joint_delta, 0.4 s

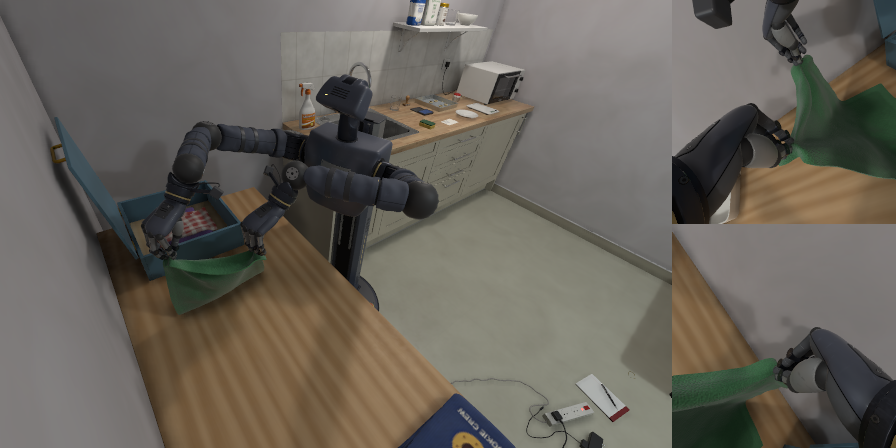R joints 108 28 -94 73 76 -66 43, 705 -131 1095, 9 0 -100, 99 10 9, 0, tips 15 43 124, 21 48 125, 4 54 127, -13 47 122, -27 49 110. L joints 116 27 -97 102 77 -69 60, 561 22 1096, 9 1 -100, -94 33 -8, 0, tips 15 -47 123, 22 -58 128, 4 -41 122, -13 -47 122, -28 -49 109. Torso joints 640. Base. Camera 1021 483 1690, -70 -35 -62, -51 86 9

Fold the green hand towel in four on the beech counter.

R554483498489496458550500t507542473i498478488m502483491r500500500l500501500 L521535528432576532309501t506462475i497531485m501507495r500500500l500500500
